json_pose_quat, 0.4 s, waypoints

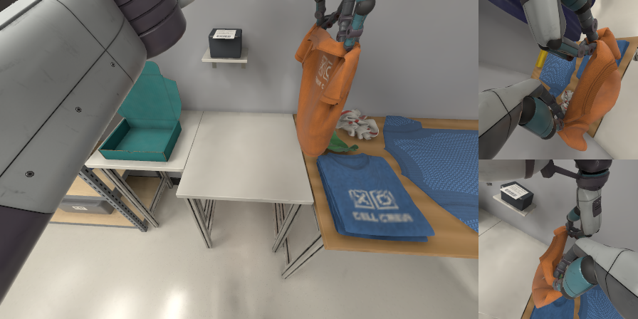R 674 -243 469, -17 0 -99, 97 -16 -16, 0, tips 22 52 152, 30 71 154, 6 67 153. L 873 -249 470, 48 0 -88, 36 91 20, 0, tips 23 -52 151, 31 -69 155, 6 -64 152. Base. Head 0 48. Camera 217 0 584, 67 0 -74, 0 -100 0
{"right": {"position": [0.674, -0.243, 0.469], "rotation": [0.053, -0.759, -0.645, 0.065], "gripper": 0.000, "thumb": [0.022, 0.052, 0.152], "index": [0.030, 0.071, 0.154], "middle": [0.006, 0.067, 0.153]}, "left": {"position": [0.873, -0.249, 0.470], "rotation": [0.240, 0.203, 0.948, 0.053], "gripper": 0.000, "thumb": [0.023, -0.052, 0.151], "index": [0.031, -0.069, 0.155], "middle": [0.006, -0.064, 0.152]}, "base": [0.000, 0.000, 0.000], "head": [0.000, 0.839]}

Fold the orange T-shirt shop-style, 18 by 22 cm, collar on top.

{"right": {"position": [0.673, -0.235, 0.457], "rotation": [0.053, -0.758, -0.646, 0.066], "thumb": [0.025, 0.074, 0.142], "index": [0.029, 0.054, 0.148], "middle": [0.006, 0.061, 0.150]}, "left": {"position": [0.874, -0.241, 0.458], "thumb": [0.025, -0.074, 0.142], "index": [0.029, -0.051, 0.147], "middle": [0.006, -0.061, 0.150]}}
